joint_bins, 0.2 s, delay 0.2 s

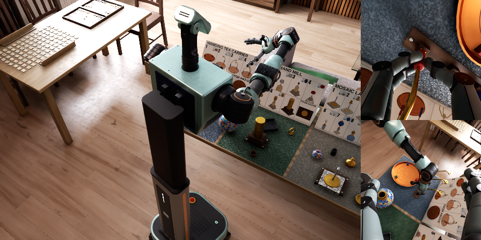R joints 71 -16 28 53 -109 -23, 584 102 506, -42 72 -55, 68 65 33, 126, tips 0 -75 146, 12 74 147, -12 74 147. L joints 29 6 46 7 -69 -49, 576 300 71, 11 -1 -99, -71 70 -8, 3, tips 0 12 145, 12 -5 145, -12 -11 147. Torso joints 931. Base. Camera -652 -751 1546, 44 52 -73, 73 -68 -5

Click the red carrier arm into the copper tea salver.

128 128 127 128 128 128 255 128 128 128 128 128 128 128 128 128 121 130 153 127 109 162 0 128 128 128 128 128 128 128 129 127 128 128 128 128
